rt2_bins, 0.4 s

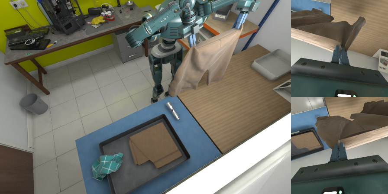R 448 -168 558, 25 23 -94, -6 97 22, 3. L 448 150 567, 26 -25 -93, 8 97 -23, 4. Base. Camera 905 -645 1021, -50 21 -84, 44 90 -4

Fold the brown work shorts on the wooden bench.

0 129 128 125 125 141 127 255 128 128 126 131 142 129 255 128 128 128
